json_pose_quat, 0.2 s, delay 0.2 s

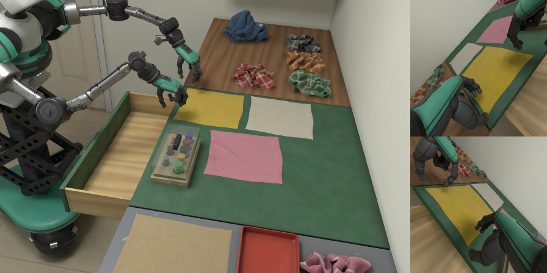R 692 -78 906, 8 4 -100, 93 34 9, 46, tips 15 17 124, 24 77 126, 7 78 125, -10 40 66, -21 40 59. L 706 133 908, 0 0 -100, -94 34 0, 46, tips 15 -17 124, 24 -77 125, 6 -77 125, -10 -40 66, -21 -39 60. Base. Camera 981 -1212 1643, -11 79 -60, 98 17 5
{"right": {"position": [0.692, -0.078, 0.906], "rotation": [0.022, 0.571, 0.820, 0.038], "gripper": 0.046, "thumb": [0.015, 0.017, 0.124], "index": [0.024, 0.077, 0.126], "middle": [0.007, 0.078, 0.125], "ring": [-0.010, 0.040, 0.066], "little": [-0.021, 0.040, 0.059]}, "left": {"position": [0.706, 0.133, 0.908], "rotation": [0.002, 0.575, -0.818, -0.001], "gripper": 0.046, "thumb": [0.015, -0.017, 0.124], "index": [0.024, -0.077, 0.125], "middle": [0.006, -0.077, 0.125], "ring": [-0.010, -0.040, 0.066], "little": [-0.021, -0.039, 0.060]}, "base": [0.000, 0.000, 0.000]}

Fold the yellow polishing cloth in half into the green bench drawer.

{"right": {"position": [0.711, -0.068, 0.902], "rotation": [0.000, 0.571, 0.821, 0.003], "gripper": 0.045}, "left": {"position": [0.712, 0.133, 0.906], "rotation": [0.001, 0.575, -0.818, -0.001], "index": [0.023, -0.077, 0.125]}}
